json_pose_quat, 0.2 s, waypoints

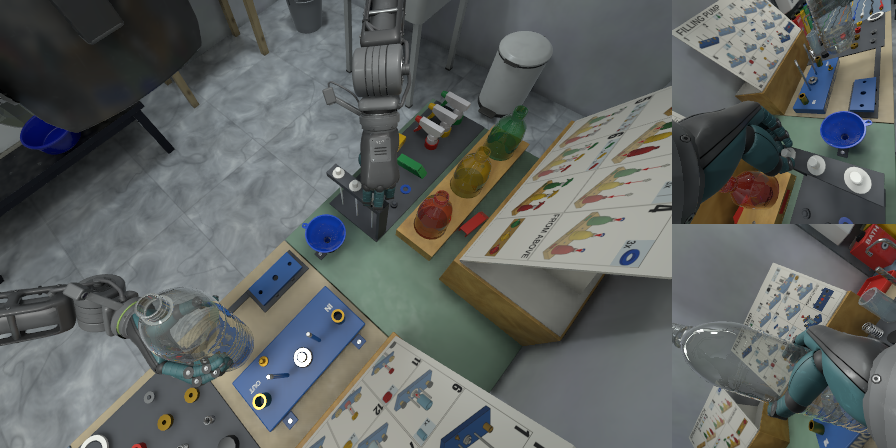R 498 -197 238, 52 85 9, 85 -52 -7, 74, tips 12 3 124, 21 92 125, 4 92 125, -12 94 121. L 497 163 164, -1 0 -100, -70 71 0, 15, tips 15 -32 125, 24 -61 126, 6 -62 125, -10 -40 66. Base. Camera 697 -78 710, -34 24 -91, 73 68 -9
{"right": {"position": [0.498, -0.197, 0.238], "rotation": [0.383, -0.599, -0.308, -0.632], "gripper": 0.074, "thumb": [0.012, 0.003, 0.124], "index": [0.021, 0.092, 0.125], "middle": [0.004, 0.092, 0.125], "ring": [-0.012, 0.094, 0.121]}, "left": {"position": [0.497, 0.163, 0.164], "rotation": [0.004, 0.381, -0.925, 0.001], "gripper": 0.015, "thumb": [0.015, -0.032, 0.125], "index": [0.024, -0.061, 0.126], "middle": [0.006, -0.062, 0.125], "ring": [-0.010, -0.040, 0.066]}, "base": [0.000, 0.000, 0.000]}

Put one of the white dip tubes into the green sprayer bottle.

{"right": {"position": [0.498, -0.198, 0.240], "rotation": [0.381, -0.595, -0.312, -0.635], "gripper": 0.060, "thumb": [0.014, 0.027, 0.123], "index": [0.021, 0.078, 0.125], "middle": [0.005, 0.084, 0.125], "ring": [-0.012, 0.092, 0.122]}, "left": {"position": [0.498, 0.163, 0.164], "rotation": [0.004, 0.384, -0.924, 0.002], "gripper": 0.006, "thumb": [0.015, -0.037, 0.125], "index": [0.024, -0.055, 0.126], "middle": [0.006, -0.057, 0.125], "ring": [-0.010, -0.040, 0.064]}, "base": [0.000, 0.001, 0.000]}
